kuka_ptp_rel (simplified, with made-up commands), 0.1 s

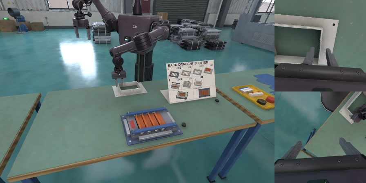R joints 5 136 22 126 -77 52 140, 344 -295 1212, 0 0 -100, 0 100 0, 110. L joints 89 3 -116 111 -66 -10 63, 288 -24 856, 0 1 -100, 73 -69 0, 33. Torso joints 771. Base. Camera 1105 598 1449, -74 -41 -54, -50 87 3

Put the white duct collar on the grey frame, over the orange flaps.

L: PTP_REL {A1 -1.15, A2 -0.28, A3 -1.04, A4 -1.24, A5 0.93, A6 -0.89, A7 -0.95}
